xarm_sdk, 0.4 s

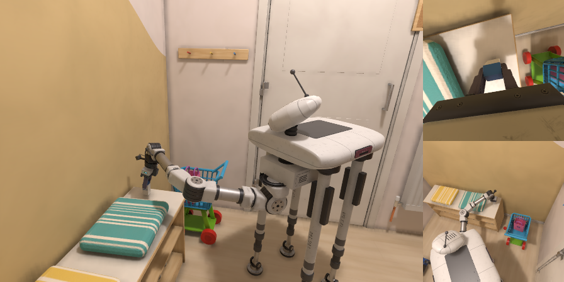R 641 -545 566, 18 -19 -97, -70 -71 0, 34. Camera 1020 661 1259, -52 -78 -33, -84 55 2
arm.set_servo_cartesian([641.2, -545.0, 565.7, 179.8, -15.1, -44.5])
arm.set_gripper_position(261)

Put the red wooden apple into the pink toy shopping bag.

arm.set_servo_cartesian([643.0, -542.8, 559.1, 179.8, -15.1, -44.5])
arm.set_gripper_position(462)
